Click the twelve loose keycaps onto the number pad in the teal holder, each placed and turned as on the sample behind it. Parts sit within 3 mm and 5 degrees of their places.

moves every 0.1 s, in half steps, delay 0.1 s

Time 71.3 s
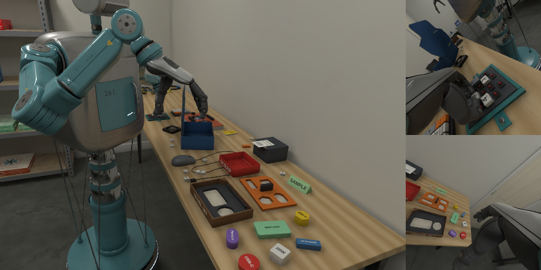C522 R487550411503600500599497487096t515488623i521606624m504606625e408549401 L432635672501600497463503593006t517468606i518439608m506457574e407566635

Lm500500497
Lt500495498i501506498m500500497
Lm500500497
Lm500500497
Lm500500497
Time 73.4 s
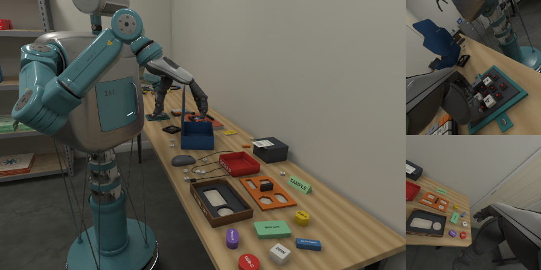C522 R487550411503600500599497487096t515488623i521606624m504606625e408549401 L432633672501600497459503591004t518467606i518440607m507457574e405566634

Lt500501500i500501500m500500501
Lt500500501i500499501
Lt500499501i500502501
Lt500496500i501505500
L500502500t500495500
L500504500i501505500
L500504500i500505500
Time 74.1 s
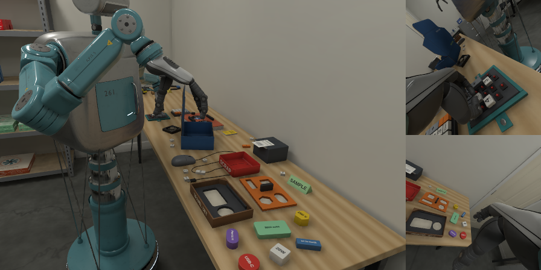C522 R487550411503600500599497487096t515488623i521606624m504606625e408549401 L433633672502600497459503591000t518463607i519444608m507457575e405566634

L500504500t500499500i500505500
L500506500t500498500
L500508500t500496500
L500512500t500495500
L500516500t500500499i500501499
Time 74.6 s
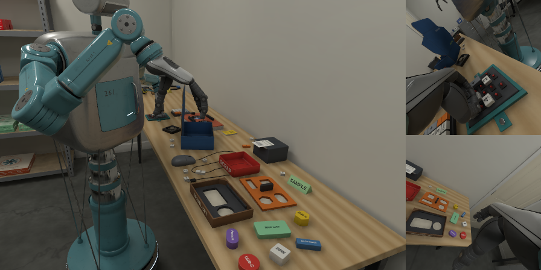C522 R487550411503600500599497487096t515488623i521606624m504606625e408549401 L433634672502600497459503591000t517460606i519449608m507457575e406566635

L500522500t501499498i501503498m500500498
L500524500t501497498i501505498m500500497
L497526501t501495499i501505499m500500497
Lm500500497
L497524501m500500497
